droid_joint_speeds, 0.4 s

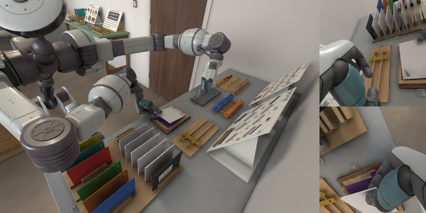R joints 122 -1 -94 117 -133 91 96, 569 298 49, 88 39 -26, -25 -7 -96, 0, tips 22 44 153, 25 69 155, 9 56 79. L joints 130 75 -81 87 120 -80 -54, 713 488 161, 0 0 -100, -38 93 0, 12, tips 24 -35 133, 26 -81 135, 8 -54 93. Torso joints 273. Base. Camera 948 -196 584, -47 63 -62, 77 64 6

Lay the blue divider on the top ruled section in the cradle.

[-0.02, 0.04, 0.18, -0.15, 0.49, 0.02, -0.24, 0.97, -0.002, -0.002, 0.001, -0.002, 0.009, 0.000, 0.000, -0.007, 0.019, 0.00, 0.00, 0.00, 0.00, 0.00, 0.00, 0.00, 0.90, 0.000, 0.000, 0.000, 0.000, 0.000, 0.000, 0.000, 0.000, 0.000, 0.000, 0.000, 0.000, 0.000]
